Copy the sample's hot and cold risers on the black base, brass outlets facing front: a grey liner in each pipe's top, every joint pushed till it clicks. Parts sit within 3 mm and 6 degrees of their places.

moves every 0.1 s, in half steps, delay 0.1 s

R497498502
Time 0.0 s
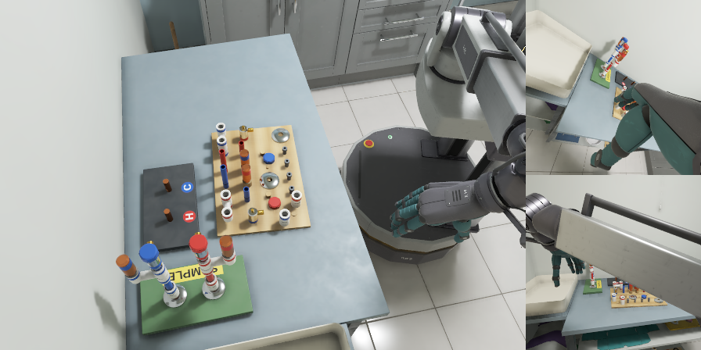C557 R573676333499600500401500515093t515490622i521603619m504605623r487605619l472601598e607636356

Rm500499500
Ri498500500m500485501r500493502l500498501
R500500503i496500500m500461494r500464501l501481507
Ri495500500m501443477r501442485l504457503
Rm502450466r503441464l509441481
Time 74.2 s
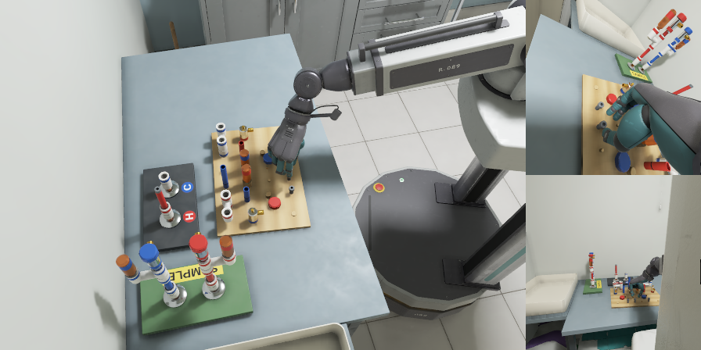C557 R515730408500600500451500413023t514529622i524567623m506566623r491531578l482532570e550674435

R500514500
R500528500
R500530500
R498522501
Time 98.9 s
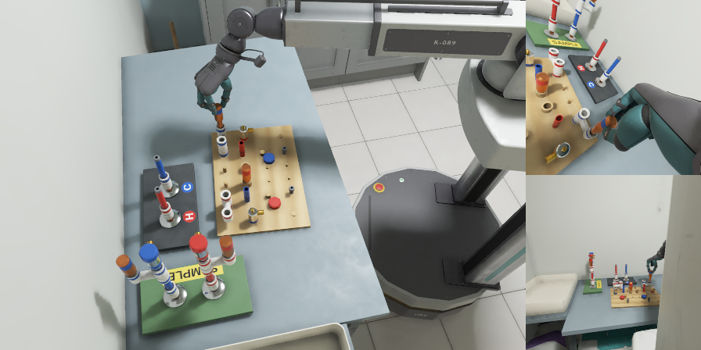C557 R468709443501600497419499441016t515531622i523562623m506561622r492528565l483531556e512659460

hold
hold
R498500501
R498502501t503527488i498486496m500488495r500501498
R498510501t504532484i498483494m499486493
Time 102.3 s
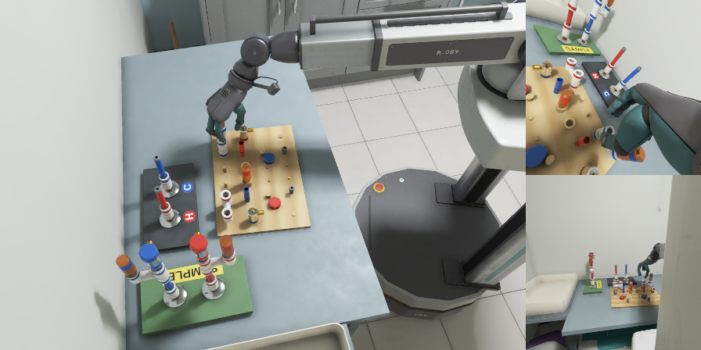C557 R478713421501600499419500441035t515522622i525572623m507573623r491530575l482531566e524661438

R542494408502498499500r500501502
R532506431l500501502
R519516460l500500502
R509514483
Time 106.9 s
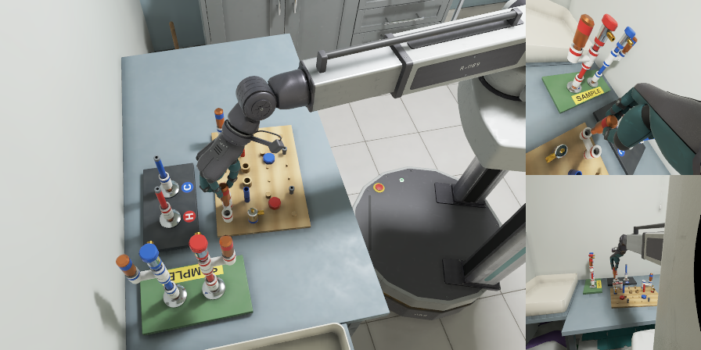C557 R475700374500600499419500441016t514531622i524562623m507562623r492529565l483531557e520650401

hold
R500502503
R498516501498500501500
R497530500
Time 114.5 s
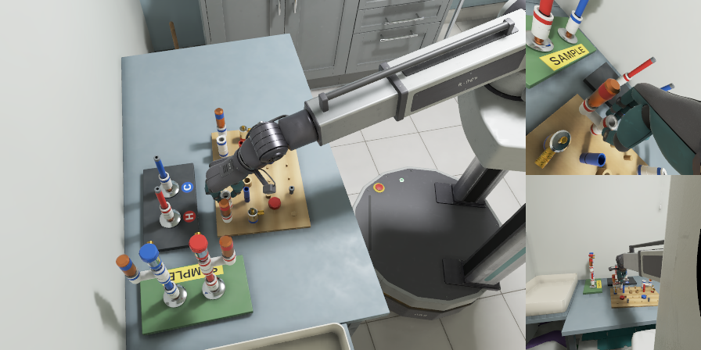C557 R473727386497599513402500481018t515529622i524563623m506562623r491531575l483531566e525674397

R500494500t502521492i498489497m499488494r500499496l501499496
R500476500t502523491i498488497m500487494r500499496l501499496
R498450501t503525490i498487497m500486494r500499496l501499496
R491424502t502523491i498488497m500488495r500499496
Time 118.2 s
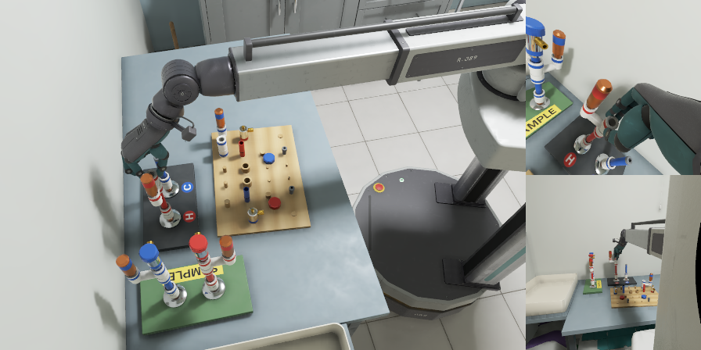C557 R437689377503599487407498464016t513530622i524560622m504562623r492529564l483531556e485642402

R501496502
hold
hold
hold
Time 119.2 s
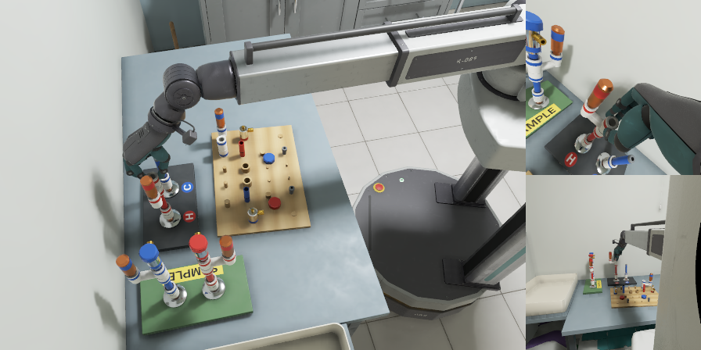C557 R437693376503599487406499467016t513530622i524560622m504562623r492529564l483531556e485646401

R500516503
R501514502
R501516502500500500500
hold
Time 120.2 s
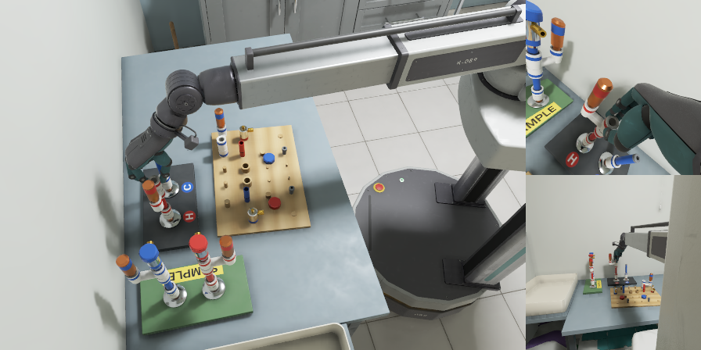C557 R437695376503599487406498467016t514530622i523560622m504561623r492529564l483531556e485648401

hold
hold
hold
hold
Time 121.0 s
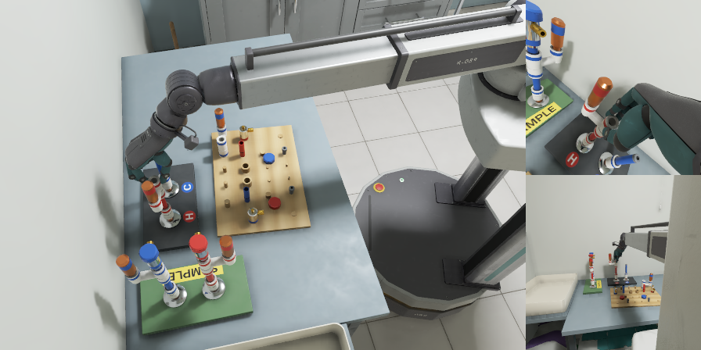C557 R437695376503599487406498467016t516530622i524561623m505561622r492529564l483531556e485648401

hold
R498522501
R498522501
hold
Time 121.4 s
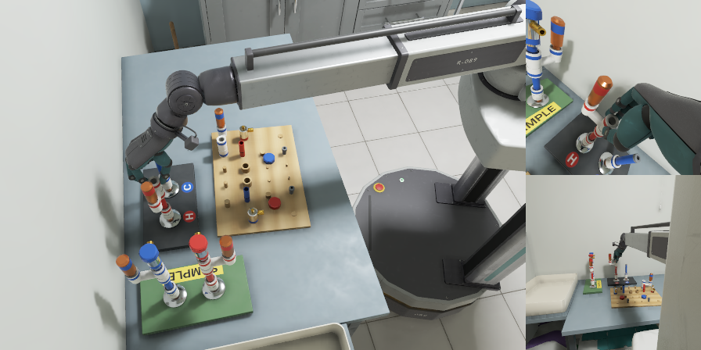C557 R437696377502599487406498467016t516531621i525562623m505562622r492529564l483531556e485648401

hold
R500524500
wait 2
R498510501t501517494i498492498m500491497r500500499
R498498501t500500501i500499500m500500501r500500501
R500498500t500499500i500501500m500501500r499500500
Rr500500499
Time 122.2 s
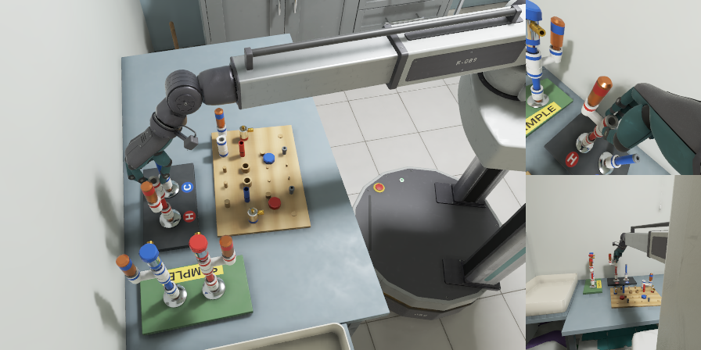C557 R437695376503599487406499467019t516528622i525562623m505562623r492529564l483531556e485647401

R501500502t500501499i500501500m500501499r500500499
R500496503t500500499i500501500m500501500
R501482504t500496500i500505500m500505500r500500501
R506468511501498502500t500492500i499510500m501510500r500501505l500500502
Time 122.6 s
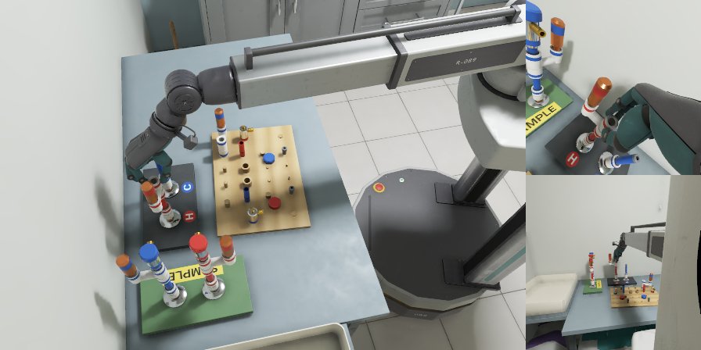C557 R437694376503599487406499467023t516527621i525565623m505565623r492529565l483531556e485646401

R520464535504490502500t500494500i499509500r500501506l500500505
R535472561507482505500i499504499m501504500l500500508
R545488579509478505500t499500500r499502508l500500510
R550506583509476505500l499501508
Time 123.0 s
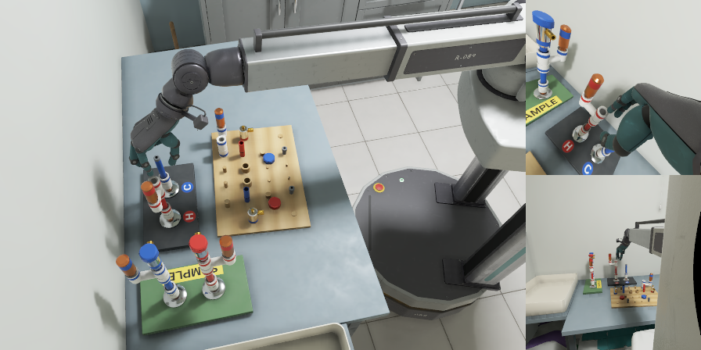C557 R444688387501600492410497457037t516521621i524572623m506573623r492530573l483531564e491641411

R550518586509474505500r499501504l500501506
R550522583509476505500r500500502l500501502
R548522584511476504500r500500501l500501502
R548522584511476504500
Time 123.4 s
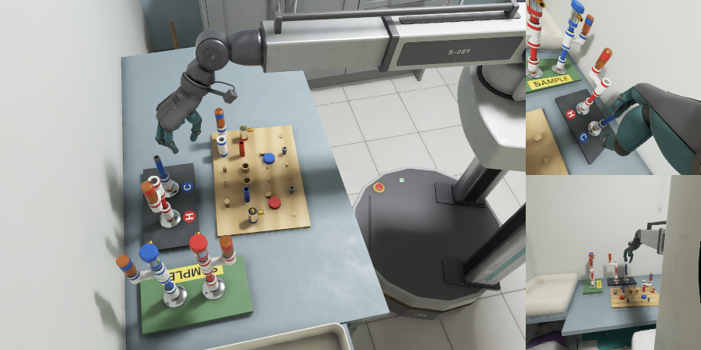C557 R454692405497600499419497441036t515522622i524572623m506573623r491531578l482532569e501645427

R548522584511476504500
R550524583511476504500
R547524580508476504500
R544526575508478504500
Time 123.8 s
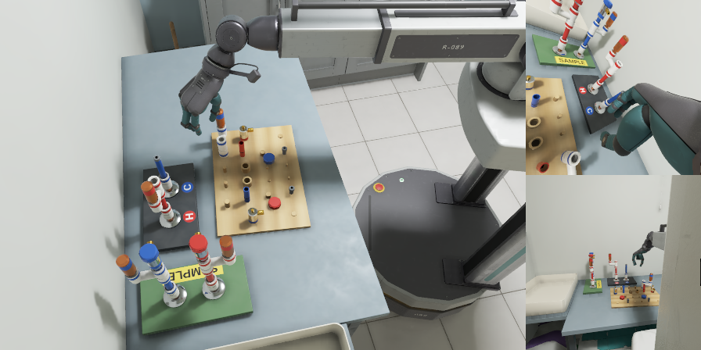C557 R465697422493600506431499427036t515522622i524572623m506573623r491531578l482532570e510649442

R529530553507486502500
R515532526504492499500
R505524509
R501508504500500500500
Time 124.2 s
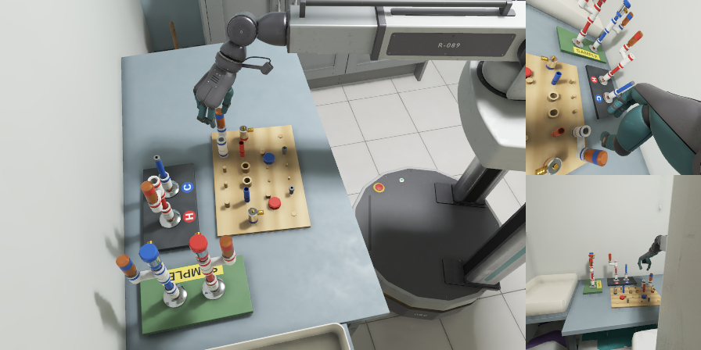C557 R469703430491599508437501422036t515522622i524572623m506573623r491531578l482532570e513653448

hold
hold
R498522501
R498546501
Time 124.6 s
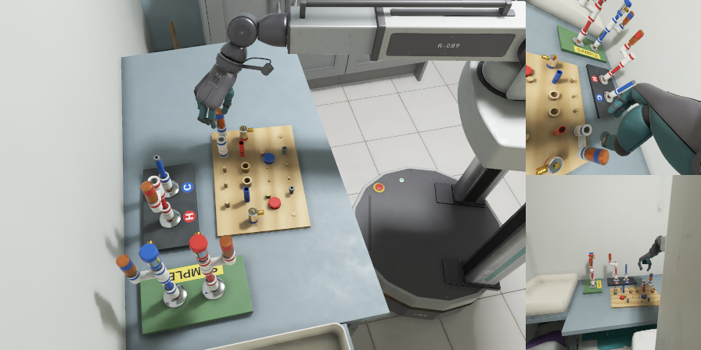C557 R469705430491599508437500422036t515522622i524572623m506573623r491531578l482532570e514655448

R498560501
R498564501
R498568501
R501566502
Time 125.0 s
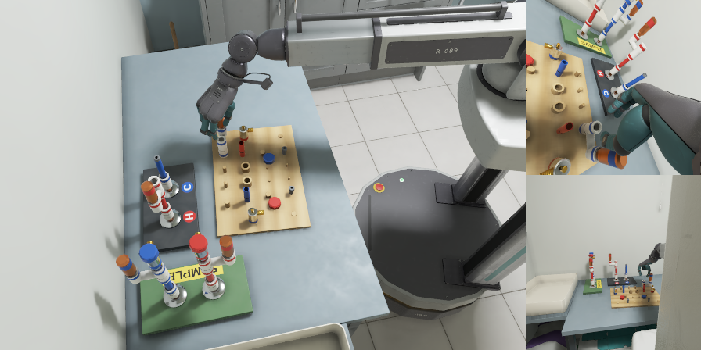C557 R469719430491599508437501422036t515522622i524572623m506573623r491531578l482532570e513666448

R501552502
R501536502
R498518501
hold
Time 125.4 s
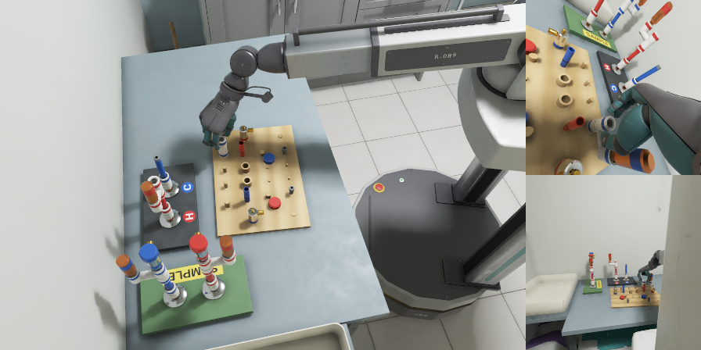C557 R469727430491599508437500422036t515522622i524572623m506573623r491531578l482532570e513673448

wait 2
Rt500503500i500499500m500497500
R500502503t500504500i500497500m500496500
Rt500504500m500496500
Rt500504500i500497500m500496500
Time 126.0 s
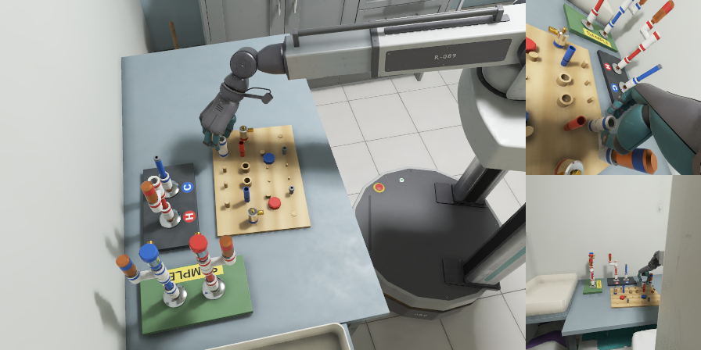C557 R469727430491599508437500422029t515525622i524570623m506569623r491531578l482532570e513673448

Rt500503500i500497500m500496500
Rt500503500i500497500m500496500
Rt500504500i500497500m500496500
Rt500499500i500497500m500496500
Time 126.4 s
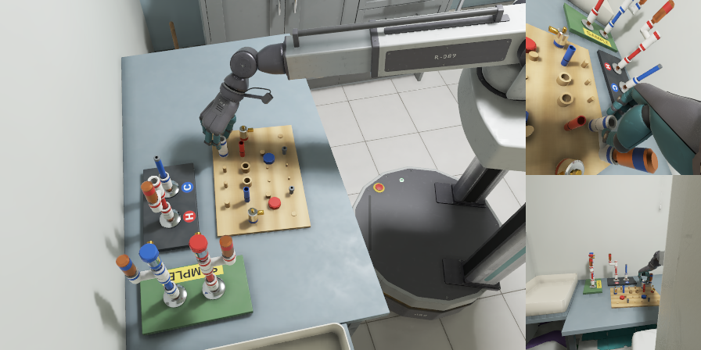C557 R469727430491599508437500422022t515528622i524567623m506564623r491531578l482532570e513673448

Ri500497500m500496500
Ri500497500m500501500
Ri500497500
Ri500496500
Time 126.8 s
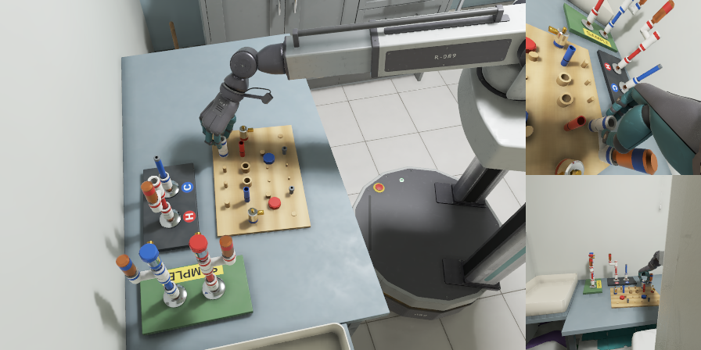C557 R469727430491599508437500422023t515526622i524564623m506564623r491531578l482532570e513673448

Rt500505499i499499500m500497499
Rt501512497i499496499m500493498r500499496l501499498
Rt501513497i499495499m500493498l502499496
Rt501514496i499493498m499493498r500499496
Rt501516495i499491498m499492497r500499496l502499496
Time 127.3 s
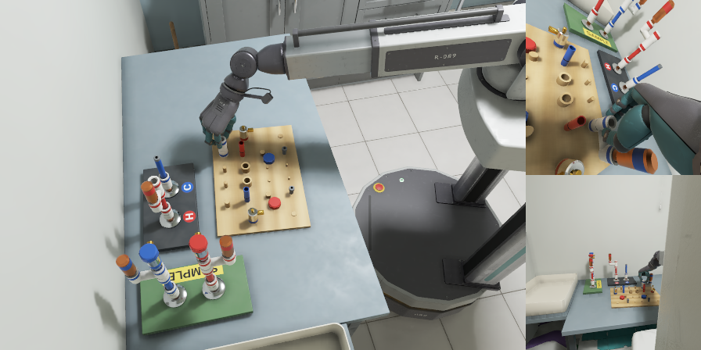C557 R469727430491599508437500422019t515529622i524563623m506562623r491530575l483531567e513673448

Rt502517494m499491496r500499496l501499496
R498502501t502518494i498490498m500490497r500499496l501499496
Rr500499496l501499496
Rm500490496r500499496
Rt502521492i498489497m500489495r500499496l500500498
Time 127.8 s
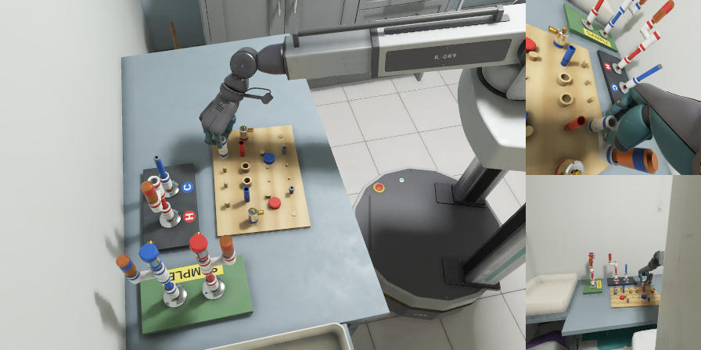C557 R469727430491599508437500422018t515529622i523562623m506561623r492529570l484530560e513674448

R500490503t503530487i498485496m499485493r500499496l500501499
R500468503t504533485i498483495m499484492r500500496l500501499
R496440498l500501499
R492418493t503526489i498489496m500488494r500500497l500501499
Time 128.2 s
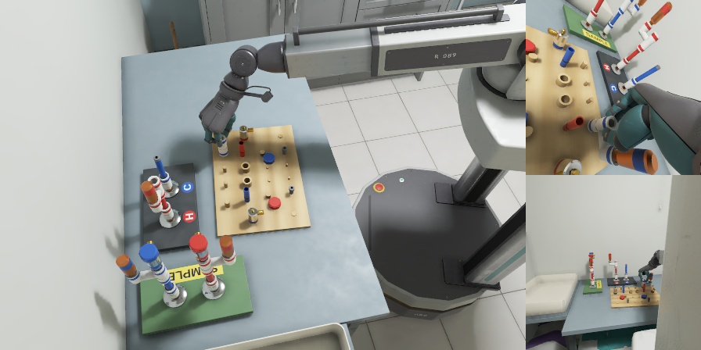C557 R469723430491599508437500422017t514529622i524560622m506561623r492528567l483530558e513668448

R479410483500498500500i497490497r500500497
R462414468503496500500t504529487i497487496m499486493
R448424457503496500500t505531486i497484495m499484492r500501498
R443428453504496502500t505532485i497482495m499483492r500501498
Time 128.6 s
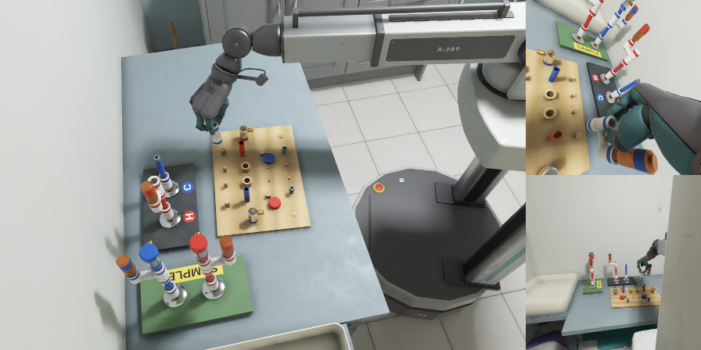C557 R463705425490599509438501421017t514530622i524562623m506561623r492528565l483531556e506653442

R443428453502496503500
R444428452502496503500
R443428450504494502500
R444430452
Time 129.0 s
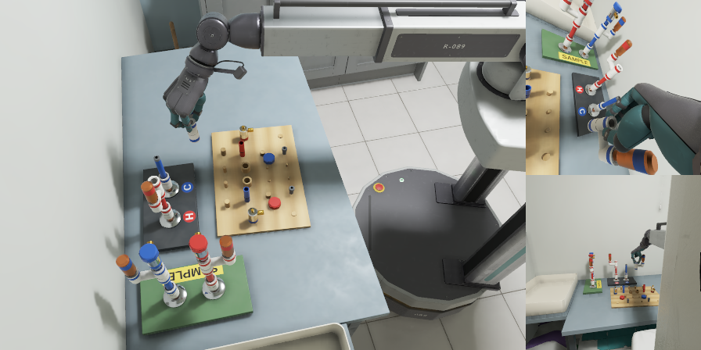C557 R451690414489599511441502420016t515529622i524561623m504560623r492529564l483531556e494639433

R444430452501496502500
R444428455502496503500
R447444455502496503500
R453474460502496503500
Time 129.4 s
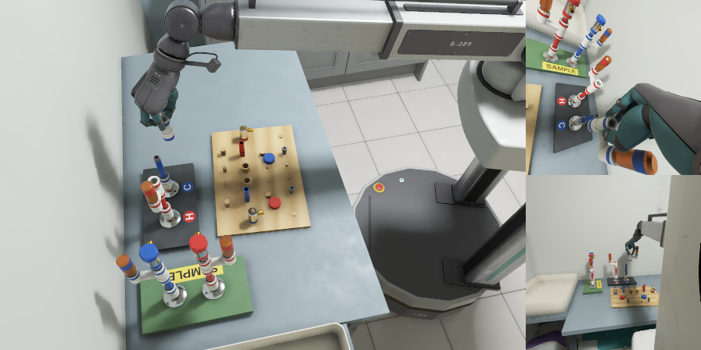C557 R439675404488598513443504418016t515529622i524561623m504560622r492529564l483531556e482627423

R465504472
R483528488
R497530500500500500500
R502518503
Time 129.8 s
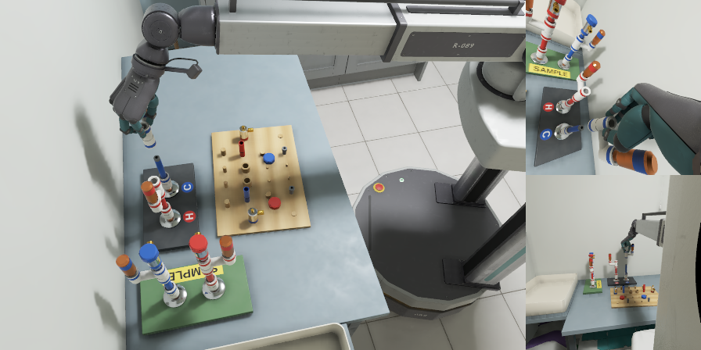C557 R433677398487598514444504417016t515529622i524561623m504560622r492529564l483531556e477630419

hold
hold
Rt504533484i497484495
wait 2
R500496503
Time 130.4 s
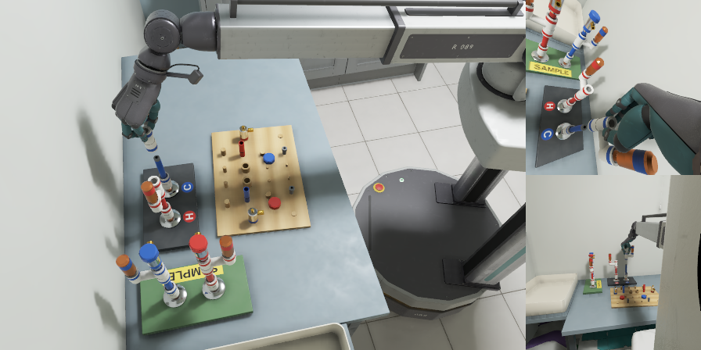C557 R434678399487598514444504417016t514529622i523561623m504560623r492529564l483531556e477631419

hold
hold
hold
R502514503504500502500
R504530502505500503500
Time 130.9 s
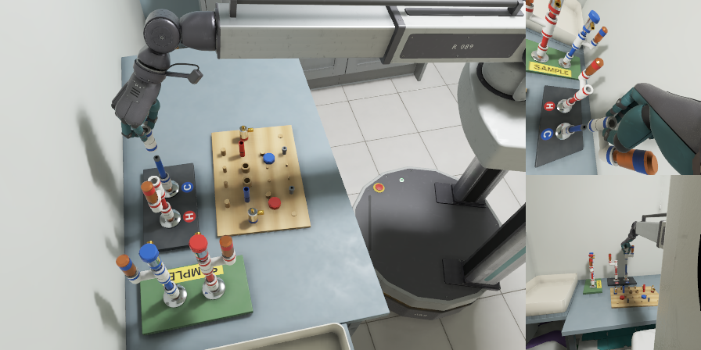C557 R434678399487598514444505417016t514529622i523561623m504560623r492529564l483531556e478632419

R504538499505500503500
R503538500504500502500
R503530500
R501520502
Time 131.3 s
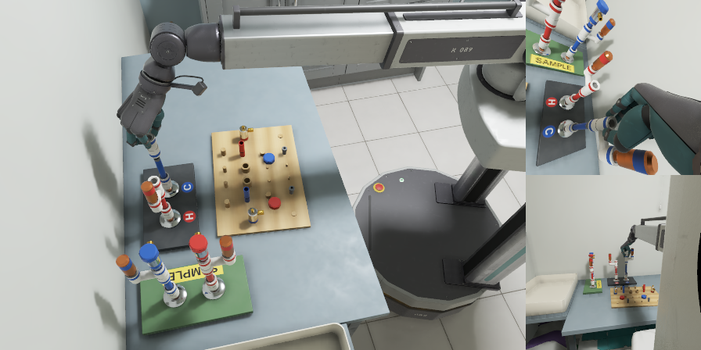C557 R434687398485597518444506417016t514529622i523561623m504560623r492529564l483531556e479638418

hold
hold
hold
hold
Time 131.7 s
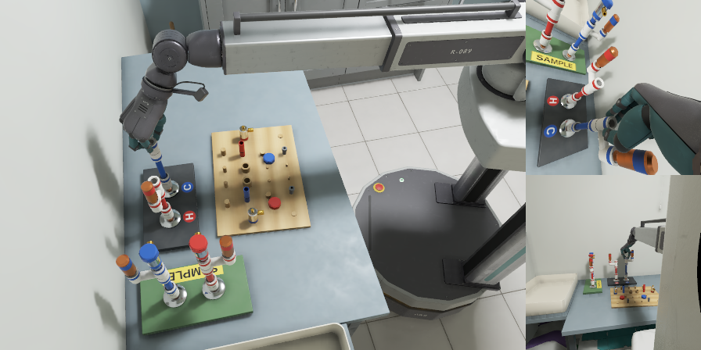C557 R434688398485597518444506417016t514529622i523561623m504560623r492529564l483531556e479639418

R501506502500502500500
R500516500500504500500
R500524500500506500500t503533484m501484492
R500524503
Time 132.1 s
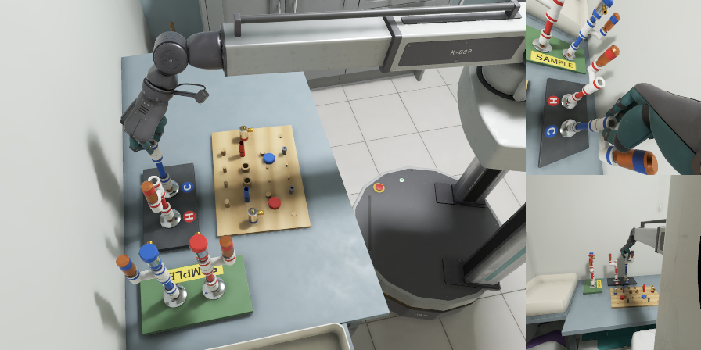C557 R434691398485597518443506418016t514529622i523561623m504560623r492529564l483531556e480642417

R500520503
R500516503
R501514502
R501514502
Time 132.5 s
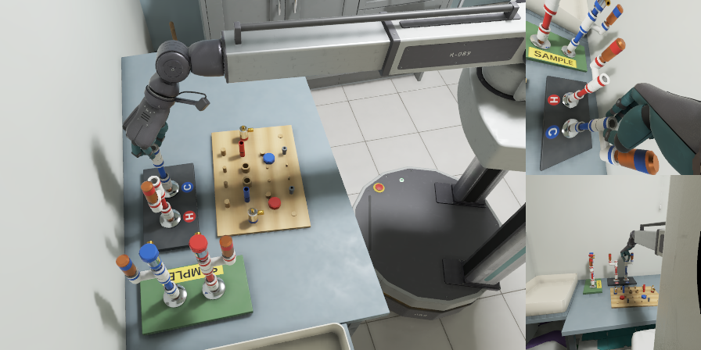C557 R434695398485597518442506419016t512529622i523560622m505560623r492529564l483531556e480645417

R500514503
hold
R498514504
R498516504
hold
R500514503
Rt506534484i498486495
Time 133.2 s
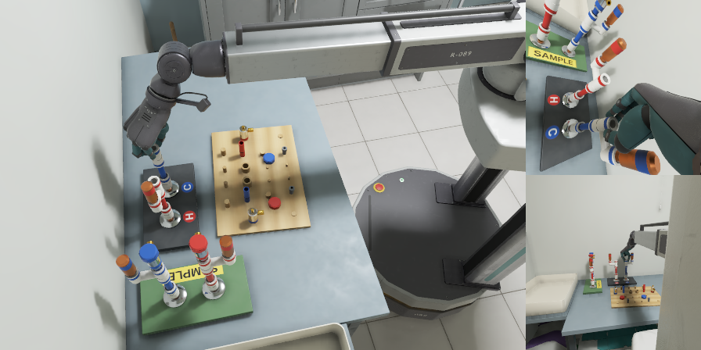C557 R434695398485597518442506419016t512529622i523560622m505560622r492529564l483531556e480645417

hold
R498516504
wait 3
R500516503502504499500
R500516503502512499500
R500514503500514497500t507534484
R498516504
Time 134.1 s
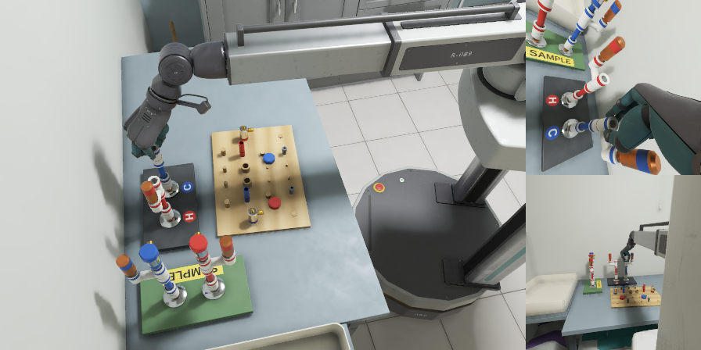C557 R435695398486597519436506423016t511529622i523560622m505560622r492529564l483531556e481645416

hold
hold
Rt509534484
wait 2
Rt508533484i498486495
R500520503
R500522503
R500522503
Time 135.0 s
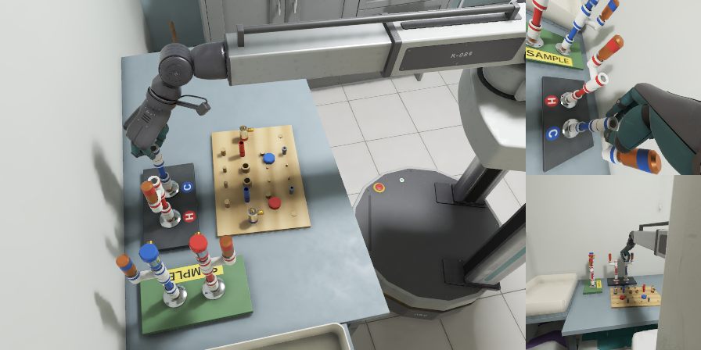C557 R434695398487597519436506423016t511529621i523560622m505560622r492529564l483531556e481646415

R498524504
hold
hold
R499524506
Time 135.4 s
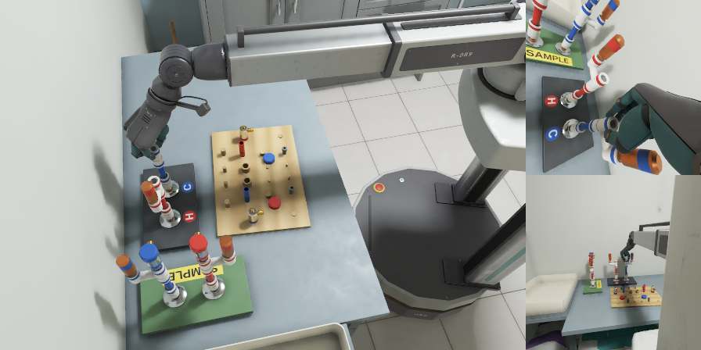C557 R434695398486597519436506423016t511528621i523559622m505560622r492529564l483531556e480646415

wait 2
R500510503t506526490i499489497m501488495
R500500503t502509497i500496499m500496498r500500499
R498500504t500499500i499500500m499500500r500500501l500500501
R501500504500500500500i499500500m499500500r499500500l499500500
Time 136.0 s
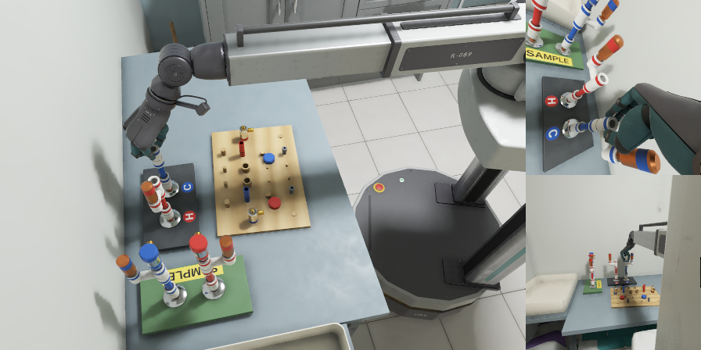C557 R434695398487597519436507423019t511527621i523560622m505561622r492529564l483531556e480645415

Rt499500500i499501500m500501500r500500499l500500499
R501496504t500500499r500500499l501500500
R501480504t500498499i500503499m500502499l501500500
R508460507499500498500t501495500i500508500m500507500r500500503l500499504
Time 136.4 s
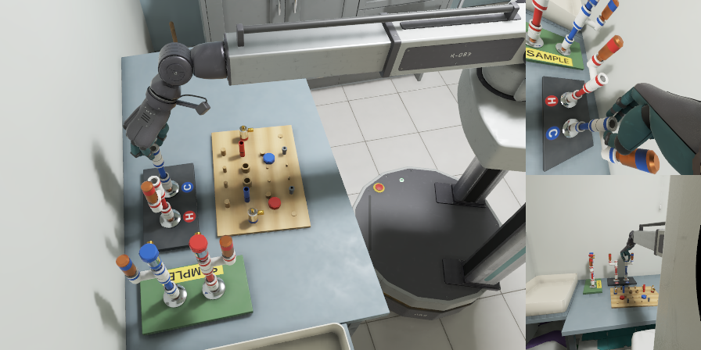C557 R434693398487597519436506423023t511526621i523563623m504564623r492529564l483531556e481644416

R539452517498498497500t503495501i501512500m501511500l500500508
R570460531495498497500t503498501m501508500r499501509l500500506
R589492539493498495500i501503500m501503500l500501508
R593524541493496495500t501501500i500499500m501500500r500501504l500501505
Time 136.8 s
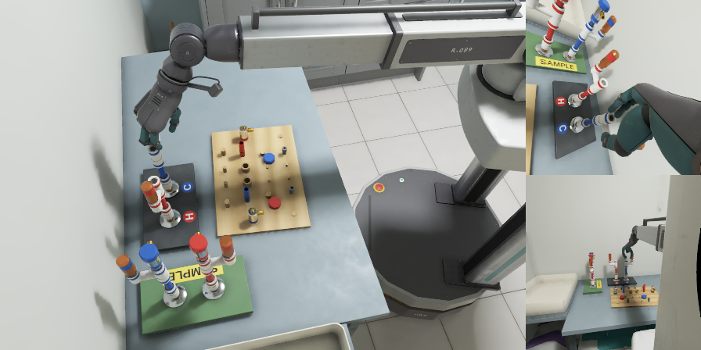C557 R447686403489598516437505423037t514522622i524574623m505573622r492529573l482531564e492638422

R593544541493496495500t501501500r500501503l500502504
R592552539492496493500r500501503l500501502
R591554541494496492500l500501502
R591554541495496494500r500501502l500500502
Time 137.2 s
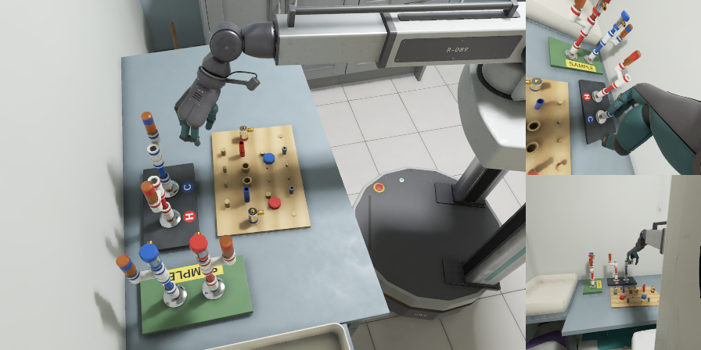C557 R467697411492599511440504420035t515523622i524573623m506573623r492531577l482532568e510647431

R591554541495498494500l500500503
R589552539492498493500
R589554539494496492500
R589554539495496494500
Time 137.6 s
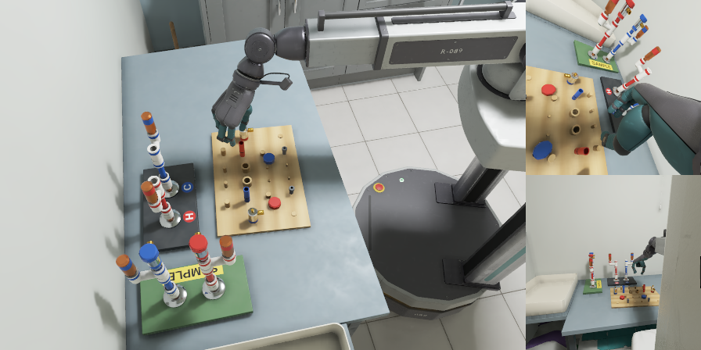C557 R486708419495600506441502419035t515523622i524573623m506573623r492532578l482532570e527657440

R589552539495496494500
R589552539492496493500
R585554537493498495500
R578556535495498494500
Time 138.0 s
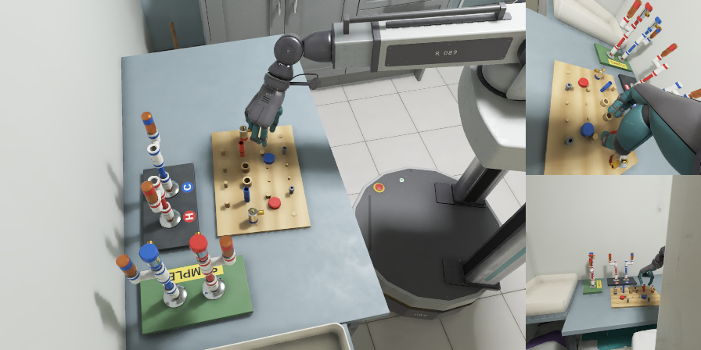C557 R505720427498600502443500418035t515523622i524573623m506573623r492532578l482532570e544666449

R554554524
R526548513
R507530505
hold
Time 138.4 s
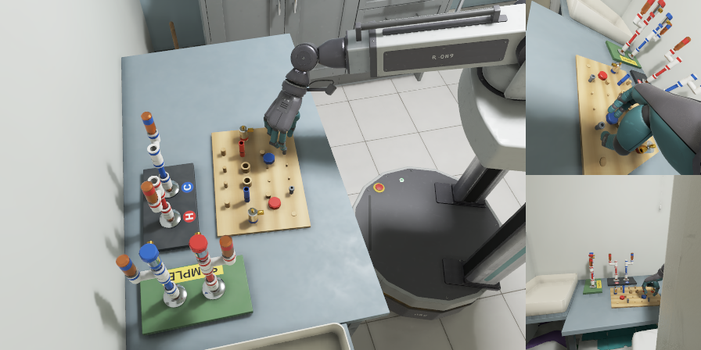C557 R513729430500600500444500417035t515523622i524573623m506573623r492532578l482532570e550674452

hold
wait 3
R497502500
hold
hold
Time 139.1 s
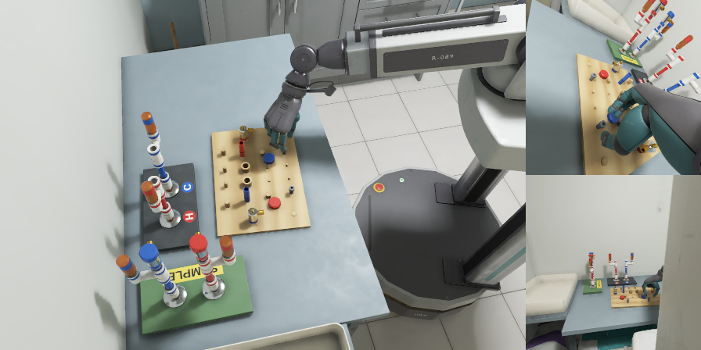C557 R513729430500600501444501417035t515523622i524573623m506573623r492532578l482532570e549674452

hold
R500514500497500500500t500503500i500499500m500497500
R500528500t500504500i500497500m500496500
R500530500t500504500m500496500
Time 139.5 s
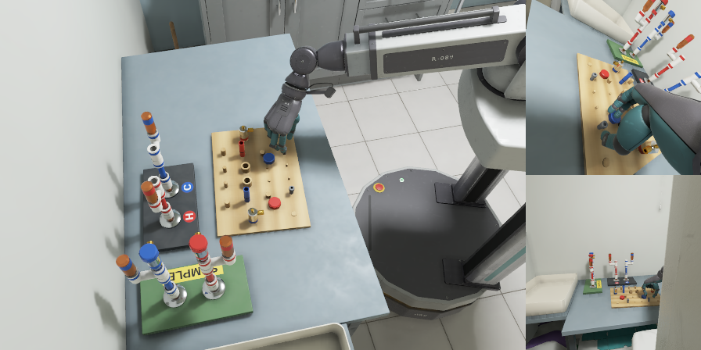C557 R513732429500600500444500417031t515525622i524571623m506570623r492532578l482532570e549677452

R500524500t500504500i500498500m500496500
Ri500498500
R498504501i500498500
Ri500498500
